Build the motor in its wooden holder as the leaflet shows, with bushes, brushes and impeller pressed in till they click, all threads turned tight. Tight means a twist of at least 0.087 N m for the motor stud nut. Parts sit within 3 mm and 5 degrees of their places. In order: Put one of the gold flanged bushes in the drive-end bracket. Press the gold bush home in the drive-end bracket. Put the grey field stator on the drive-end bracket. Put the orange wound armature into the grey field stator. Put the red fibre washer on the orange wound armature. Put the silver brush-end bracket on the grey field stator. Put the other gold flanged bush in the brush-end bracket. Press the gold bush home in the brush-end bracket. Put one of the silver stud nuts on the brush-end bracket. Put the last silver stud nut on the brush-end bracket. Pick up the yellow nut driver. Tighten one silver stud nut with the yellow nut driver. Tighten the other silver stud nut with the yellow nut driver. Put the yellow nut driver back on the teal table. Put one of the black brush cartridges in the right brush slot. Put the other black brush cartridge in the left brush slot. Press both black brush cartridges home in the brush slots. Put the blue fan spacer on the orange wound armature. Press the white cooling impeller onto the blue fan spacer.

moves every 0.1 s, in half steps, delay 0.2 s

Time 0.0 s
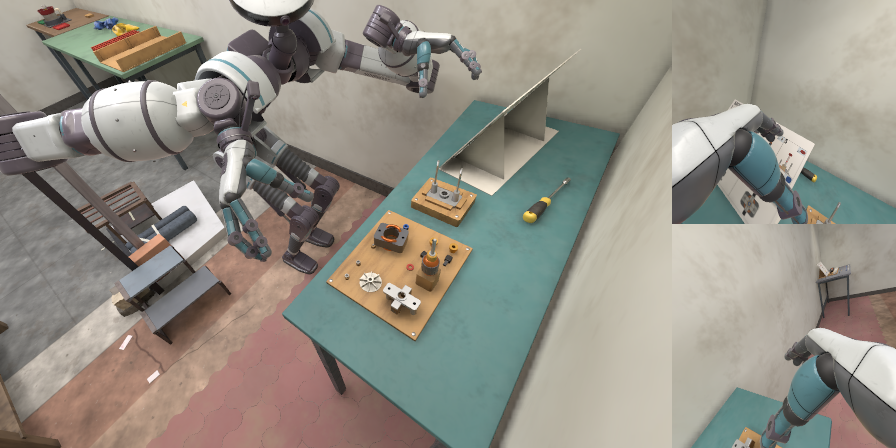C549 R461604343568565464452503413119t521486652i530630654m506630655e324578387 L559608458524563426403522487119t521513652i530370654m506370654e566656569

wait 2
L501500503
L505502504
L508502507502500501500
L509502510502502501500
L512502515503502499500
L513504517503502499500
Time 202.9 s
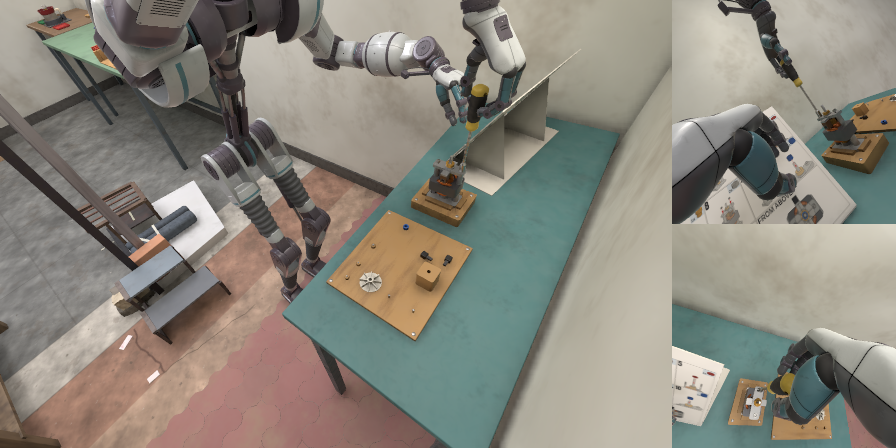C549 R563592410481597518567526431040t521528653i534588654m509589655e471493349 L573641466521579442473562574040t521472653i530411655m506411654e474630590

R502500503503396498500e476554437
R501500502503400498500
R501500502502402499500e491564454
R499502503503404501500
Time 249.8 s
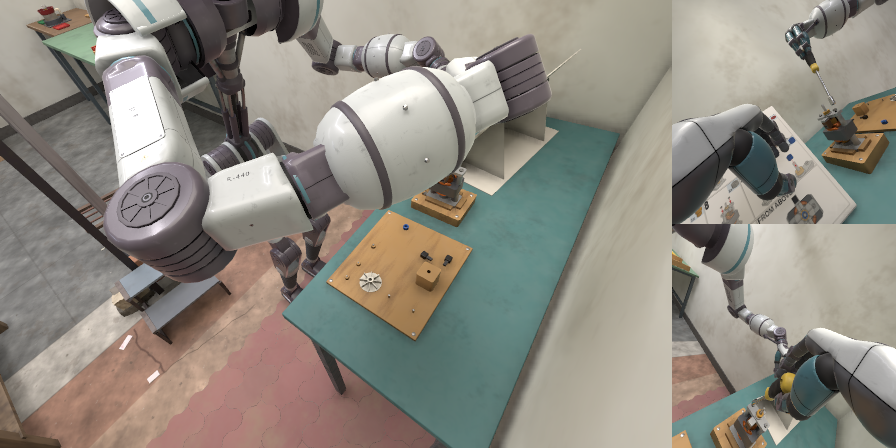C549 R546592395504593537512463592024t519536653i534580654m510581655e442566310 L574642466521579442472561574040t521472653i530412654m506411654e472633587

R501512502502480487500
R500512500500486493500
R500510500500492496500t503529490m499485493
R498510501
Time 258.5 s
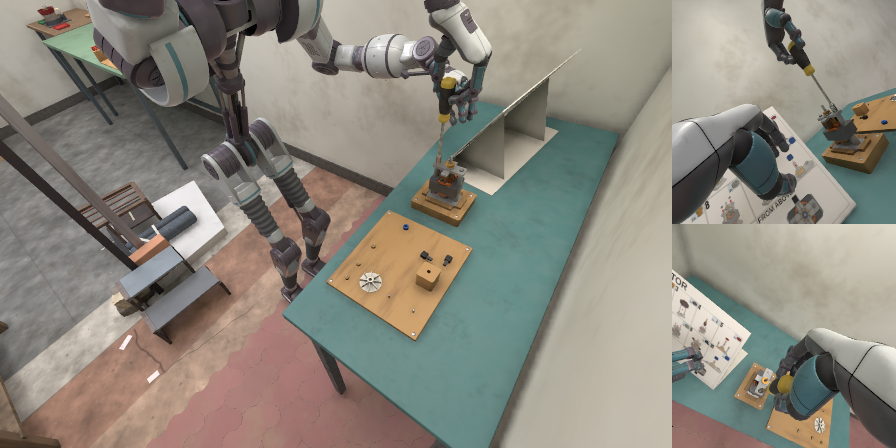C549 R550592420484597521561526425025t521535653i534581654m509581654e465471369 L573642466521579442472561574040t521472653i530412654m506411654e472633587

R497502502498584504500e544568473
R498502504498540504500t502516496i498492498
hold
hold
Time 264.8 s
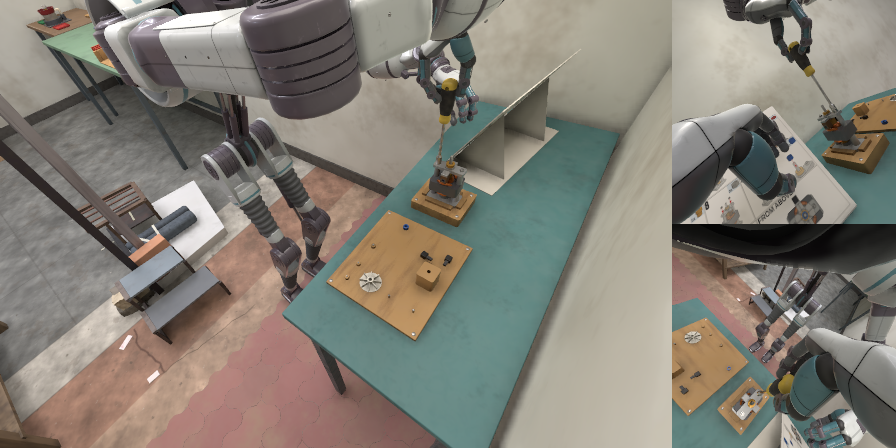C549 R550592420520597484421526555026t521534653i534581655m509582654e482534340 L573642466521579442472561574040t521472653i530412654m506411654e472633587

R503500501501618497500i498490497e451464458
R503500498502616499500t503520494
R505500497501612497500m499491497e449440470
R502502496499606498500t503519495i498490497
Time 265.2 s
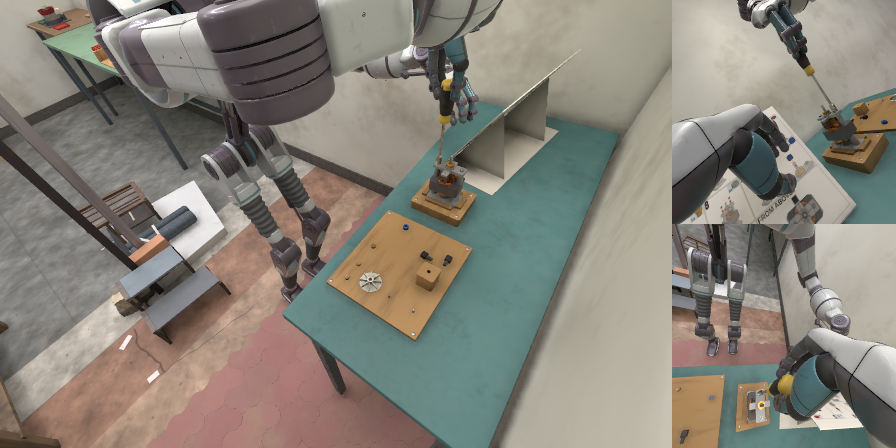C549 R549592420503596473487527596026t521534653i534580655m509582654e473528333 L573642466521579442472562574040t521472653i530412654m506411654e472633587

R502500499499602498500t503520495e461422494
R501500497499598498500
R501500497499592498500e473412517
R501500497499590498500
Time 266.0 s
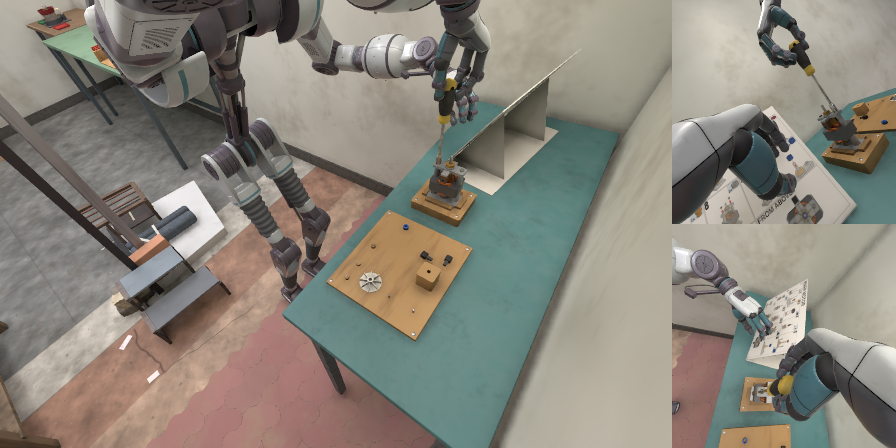C549 R550592420476597492592526531027t521534653i533580654m508581654e462498337 L573642466521579442472562574040t521472653i530412654m506411654e472633587

R497500499497598502500e510424574
R498500497497604502500
R496500498497610502500e531478554
R496500498497614502500e537504538
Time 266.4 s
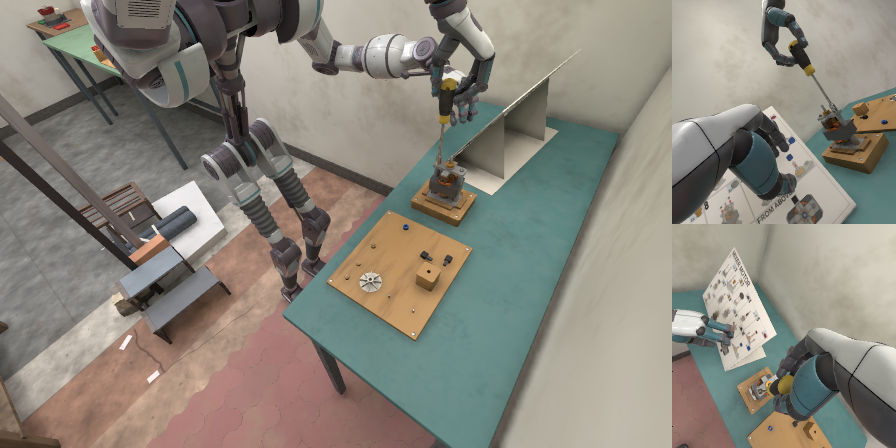C549 R550592420476597510591526467027t521534653i533580654m508582654e463483350 L573642466521579442472562574040t521472653i530412654m506411654e472633587

R496500498498616504500e542508542
R496500498498618504500t503519494m500492497e545516538
R494500501498610504500t503519495i499491498
R495502503498572504500
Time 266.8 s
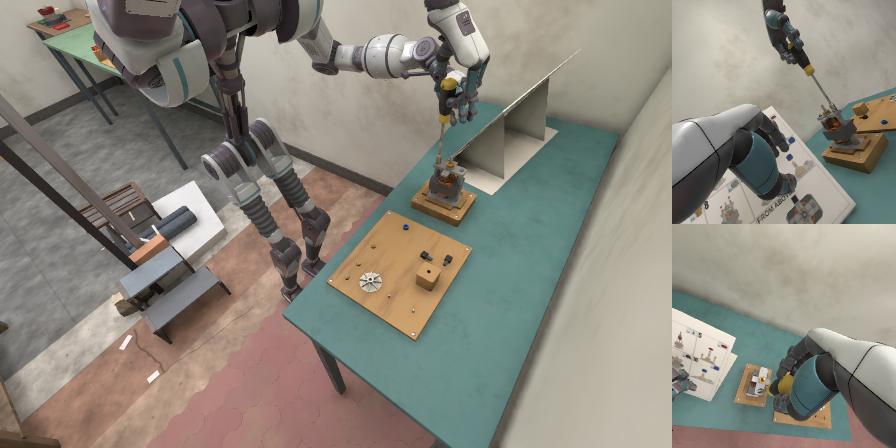C549 R550592419491596524539526412027t521534653i533580654m508581654e471484357 L573642466521579442472561574040t521472653i530412654m506411654e472633587

Rt503520494m500491497
R498500501
hold
hold
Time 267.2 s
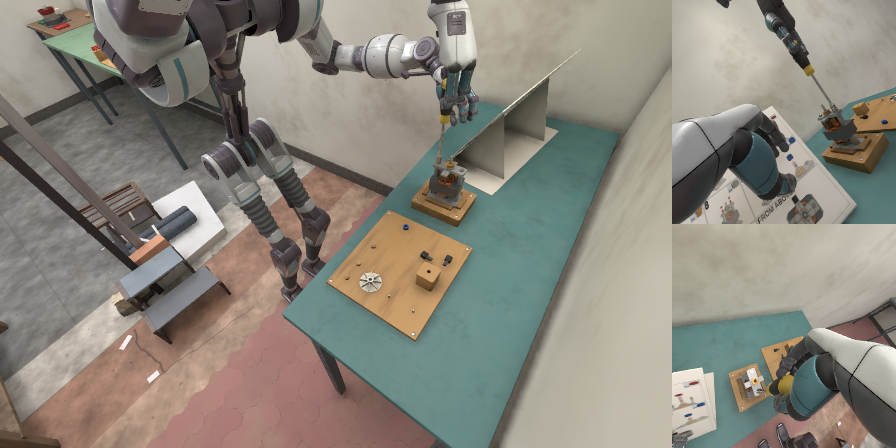C549 R549592420500597525499525403027t521534653i534581655m509582654e474485361 L573642466521579442472561574040t521472653i530412654m506411654e472633587

Rt502510498i499495499m500496499
Rt500499500i500499500m500499500
Ri500501500m500501500
hold
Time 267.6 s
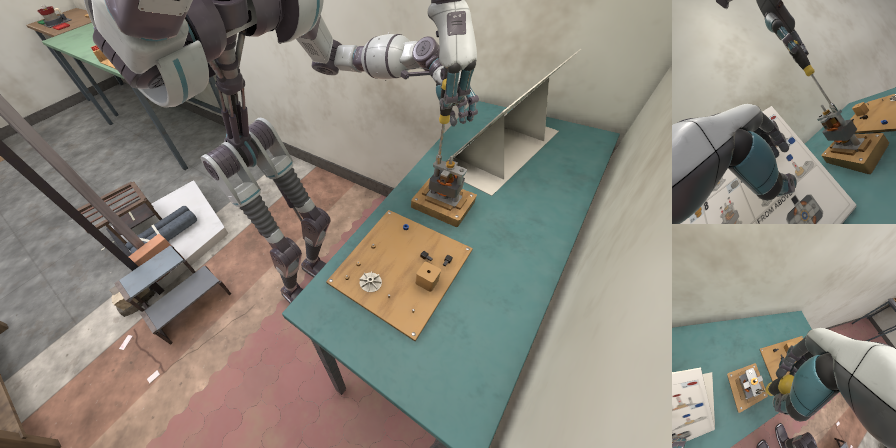C549 R549592420500597525500525403027t521534653i534581655m509582654e474485361 L573642466521579442472561574040t521472653i530412654m506411654e472633587

Rt500500499i500501500m500502500
Rt500499500i500501500m500502500
Rt500496500i500506500m500506500
Rt501495500i499508499
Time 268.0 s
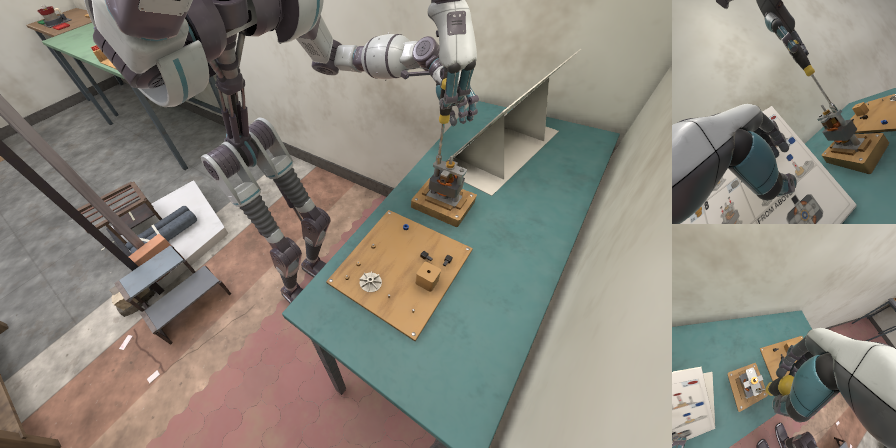C549 R549592420500597525500525403031t521532653i534582655m509584654e474486361 L573642466521579442472561574040t521472653i530412654m506411654e472633587

Rt501497500i499505500m500503500
Ri500501500
R502500499500476500500
R503500501502432499500
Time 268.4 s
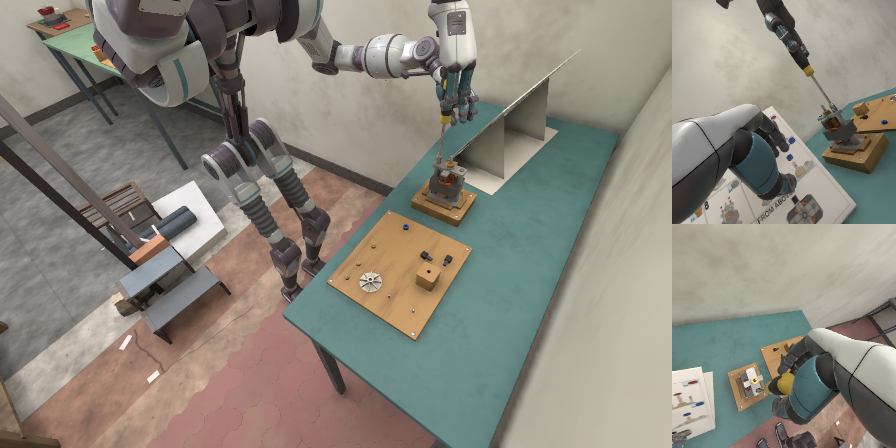C549 R549592420500597526500526403041t521527653i533589655m509589654e474486361 L573642466521579442472561574040t521472653i530412654m506411654e472633587

R503500501502398499500e470516443
R503500501502384499500
R503500501502384499500e465530432
R504502502503386498500
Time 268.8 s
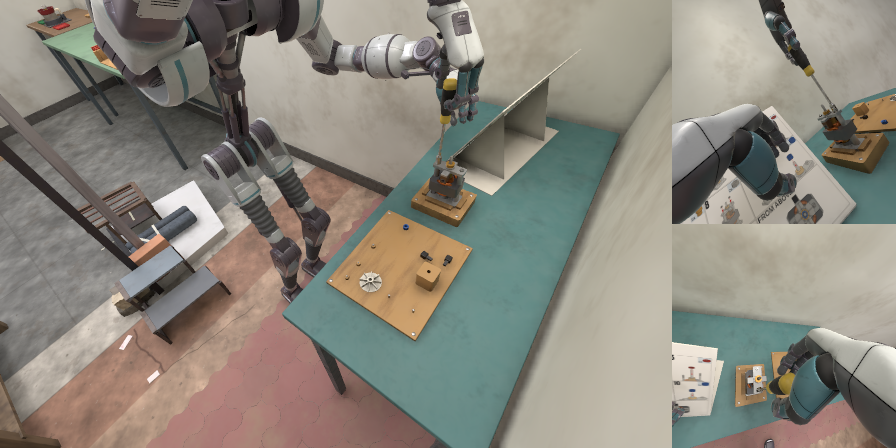C549 R549592420485597521555526420041t521527653i534588655m509588654e470489352 L573642466521579442472562574040t521472653i530412654m506411654e472633587

R502498503503390498500e468544433
R502500503503396498500
R502498503503400498500
R499502503503404498500e488566449
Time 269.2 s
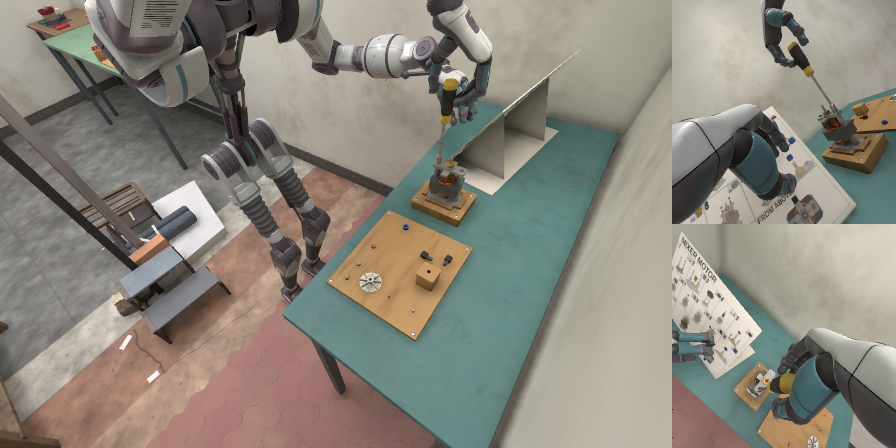C549 R549592420474596506593527473041t521527653i534588655m509588654e464498339 L573642466521579442472562574040t521472653i530412654m506411654e472633587

R499500503502404499500
R499500503502406499500
R499500503503406501500e510574475
R499500503503406501500
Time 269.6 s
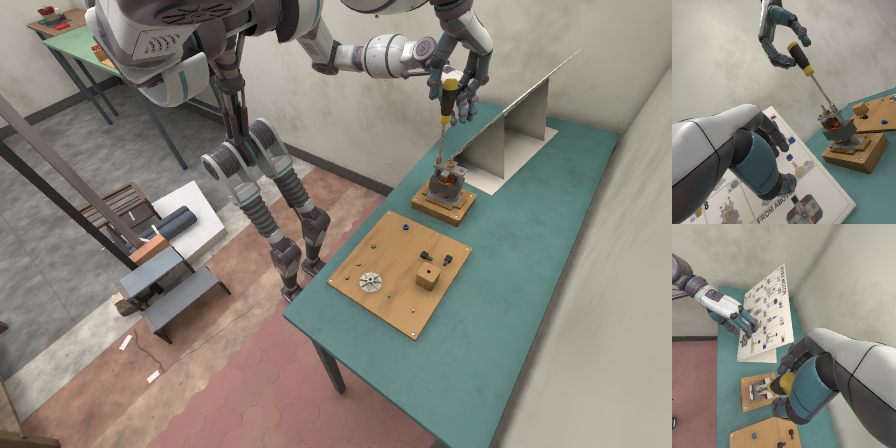C549 R549592420476596488589526537040t521527653i534588655m509588654e464511331 L573642466521579442472561574040t521472653i530412654m506411654e472633587

R499500503503404501500e525572494
R498500504501404502500
R497500502501400502500e537562515
R497502502501394502500
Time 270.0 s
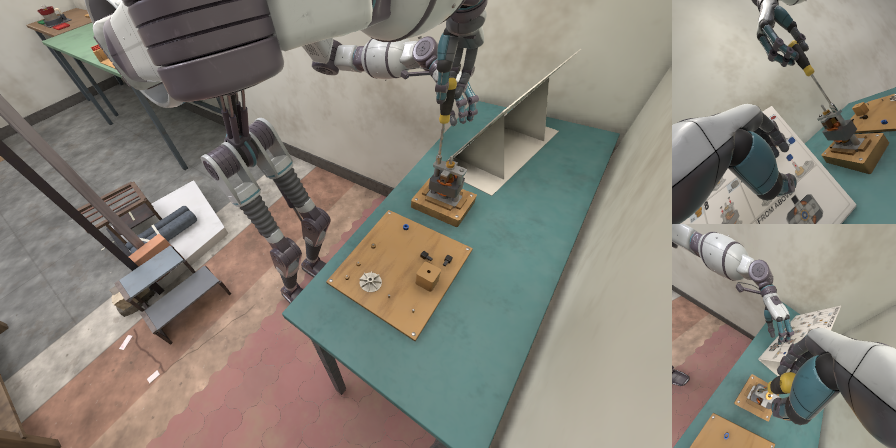C549 R549592420489597477547526585040t521527653i534588655m509588654e468526329 L573642466521579442472561574040t521472653i530412654m506411654e472633587

R498500501501388502500e546546533
R497500499499384503500
R496498500498382501500e550524547
R496502500498382501500
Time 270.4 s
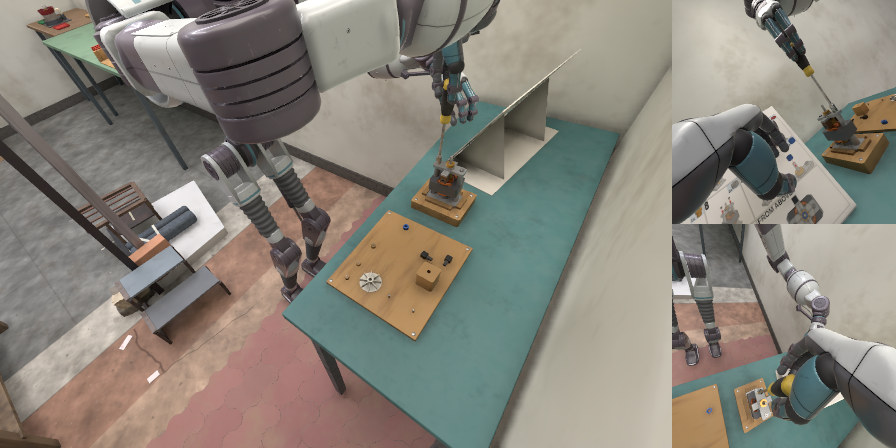C549 R550592419508597475477526594040t521527653i534588655m509588654e476536334 L573642466521579442472561574040t521472653i530412654m506411654e472633587

R497498499498384501500e543506547
R499500498497384502500
R501498497497382502500e531492539
R499500498497382502500
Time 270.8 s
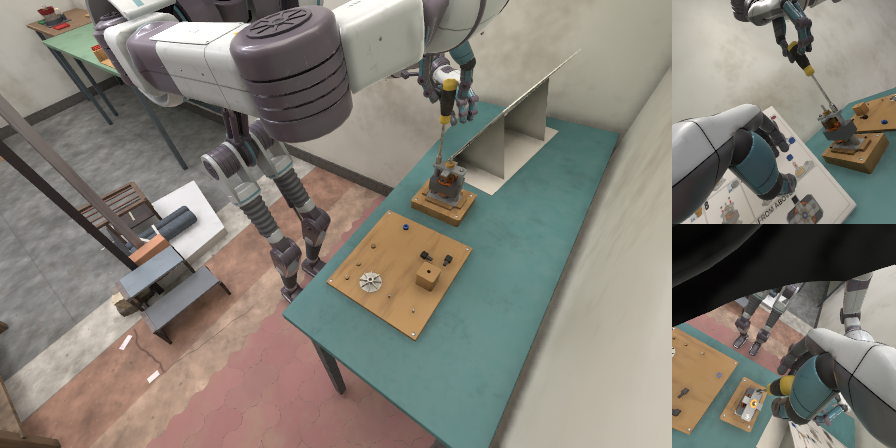C549 R549592420524597489415526547040t521527653i534588655m509588654e483539342 L573642466521579442472561574040t521472653i530412654m506411654e472633587

R499498498497408499500t500503500i500496500m500497500e515488521
R498500501497452499500t500505500i500495500m500495500
R500498500497486499500i500495500
R500500500t500504500i500495500m500495500
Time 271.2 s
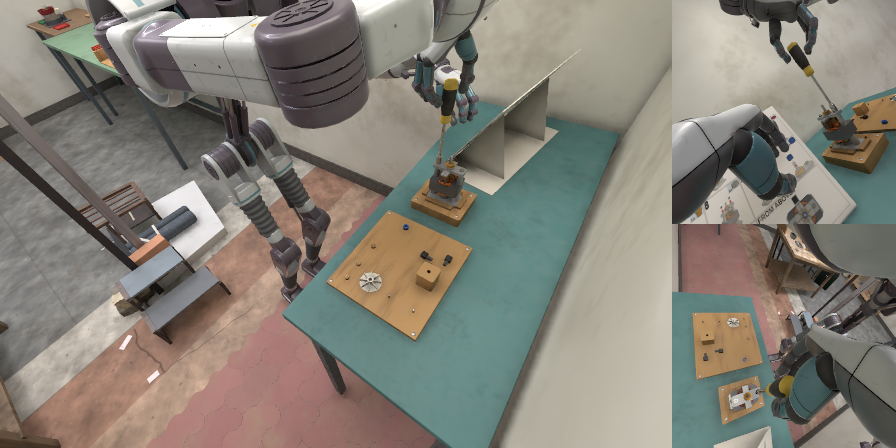C549 R550592420526596507406526480037t522529653i534586655m509587654e486538345 L574642466521579442472561574040t521472653i530412654m506411654e472633587

R502500499498500501500t500503500i500495500m500495500
Rt500499500
Rt501509498i499495499m500497499
Rt501517495i498493497m499495497
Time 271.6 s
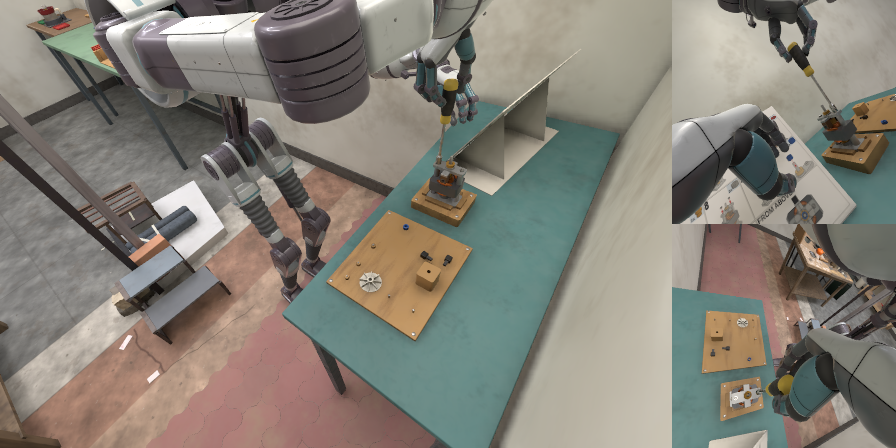C549 R550592420525597506406526477028t522532653i534581655m509580654e487538346 L573642466521579442472561574040t521472653i530412654m506411654e472633587

R498500501500524500500e496484498
R499500503500568500500t502515496i499492497e489482490
R501500502499604498500t503517496i499490498m500493498
R502500503500618500500t503521494i499487496m500491496e475498471
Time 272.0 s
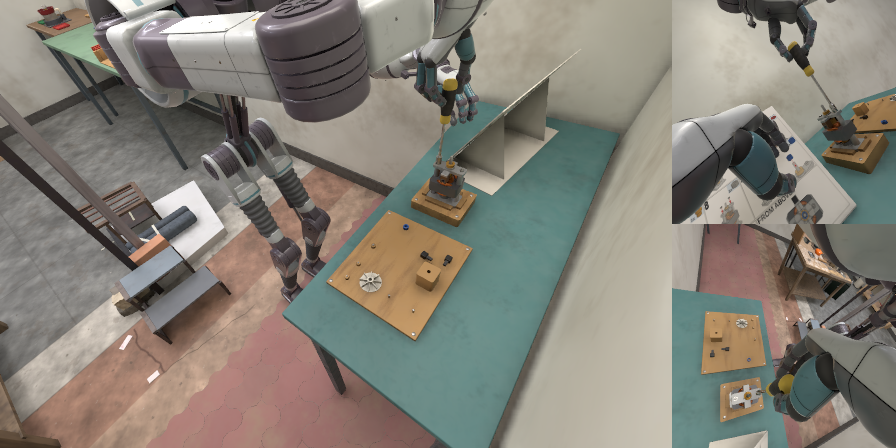C549 R549592420526597501403526496024t521536652i533581654m508580653e486536346 L573642466521579442472562574040t521472653i530412654m506411654e472633587

R502500503502618499500t503524493i498486496m500489496
R503500501502618499500e463488459
R503500501502618499500t503525493i497485496m500488496
R504500500500618500500t504523493i498486496e455472457
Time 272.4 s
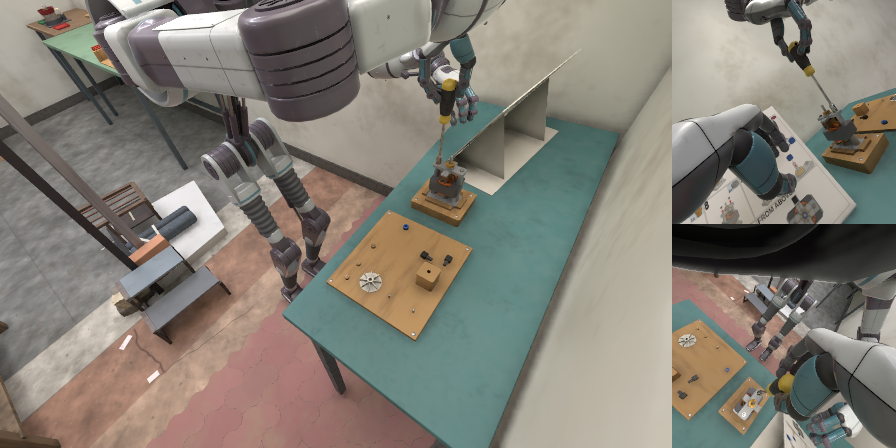C549 R550592420520596483425526560024t521536652i534580654m509580653e481535340 L573642466521579442472562574040t521472653i530412654m506411654e472633587

R504500500502618499500
R504500500501614497500t503520494i498488497m499491497e449450463
R502500499501610497500t503518495i498490497
R501500497499604498500t503516495m500492497e456432482
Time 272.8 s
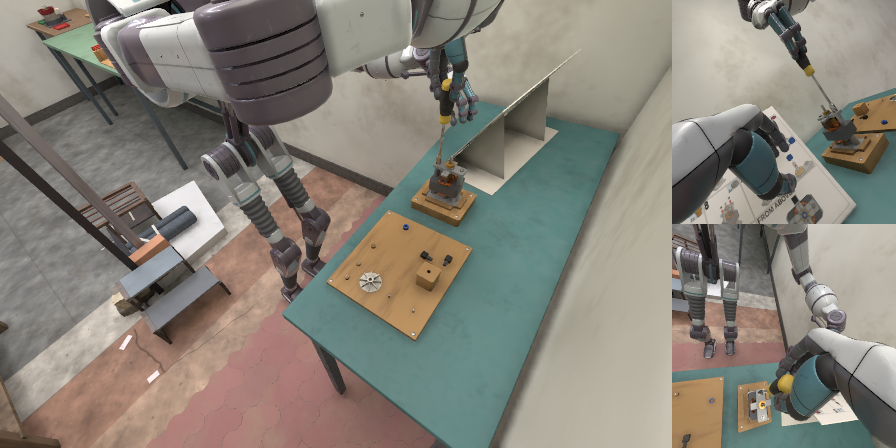C549 R550592420501597474493526596024t521536653i535580654m509580653e472528332 L573642466521579442472562574040t521472653i530412654m506411654e472633587

R501500497499600498500t503515496i498490497
R502500496499596498500m500493498e469418507
R503500498499594498500i498491498
R501500497499592498500e481412526
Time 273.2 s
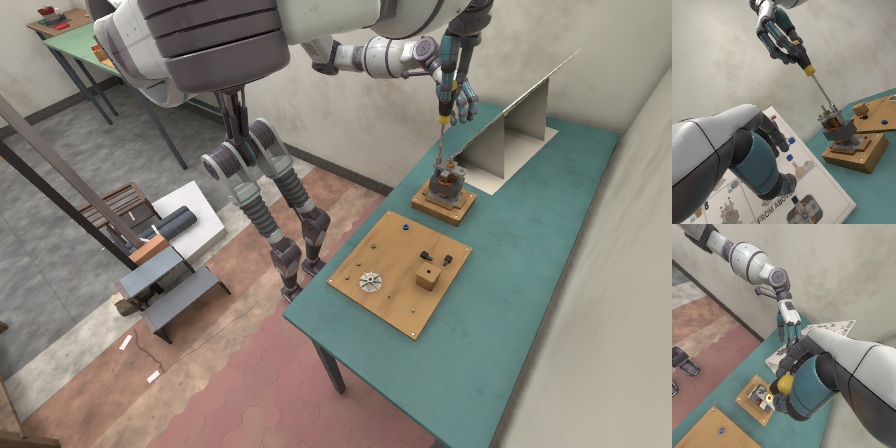C549 R550592420484596479559526577024t521535653i534580654m509579653e465514331 L573642466521579442472562574040t521472653i530412654m506411654e472633587

R499500498499590498500e487416536
R498500497498590501500t502515496m500494498e493416546
R498500497498592501500
R500500496498596501500t502514496e505424562
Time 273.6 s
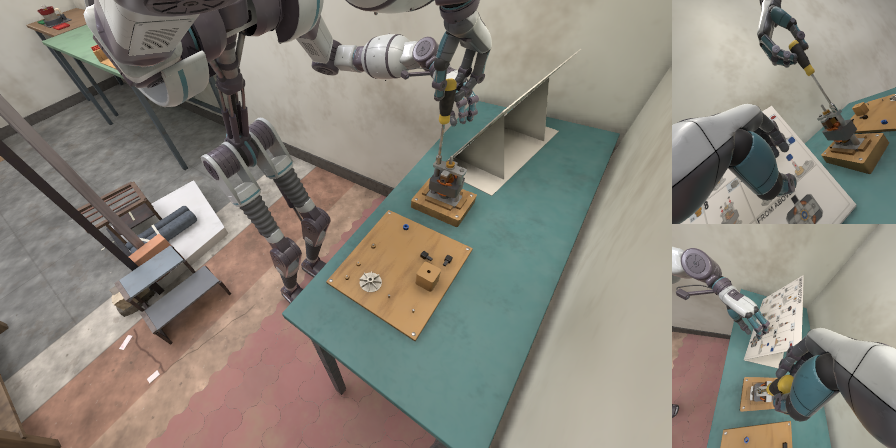C549 R550592420475597493593526527025t521535653i534580655m509579654e462498337 L573642466521579442472561574040t521472653i530412654m506411654e472634587

R499500498498600501500t502514497i498492498m500495498
R498500497497606502500
R496500498497612502500e532482553
R496500498497616502500t502513497e540504541
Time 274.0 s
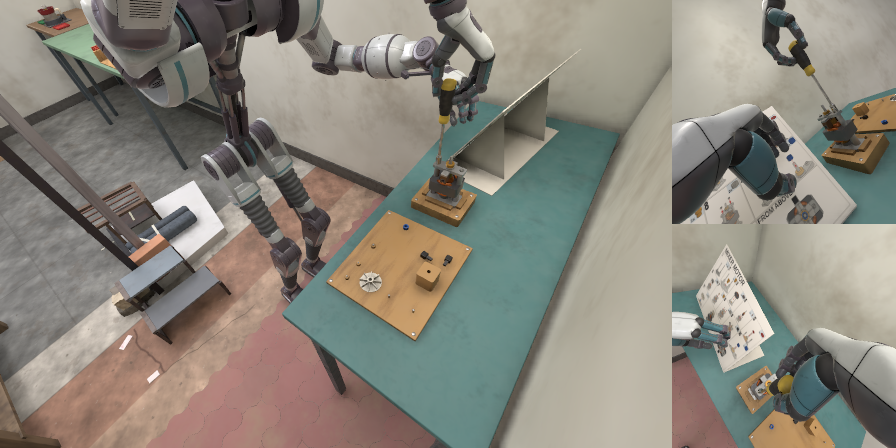C549 R550592420476597512589526462025t521534653i534580655m509579654e464485349 L573642466521579442472562574040t521472653i530412654m506411654e472633587

R496500498497618502500
R496500498498618504500t502512497e539486563
R497500502498600504500i499493498m500496499
R497500502497558502500
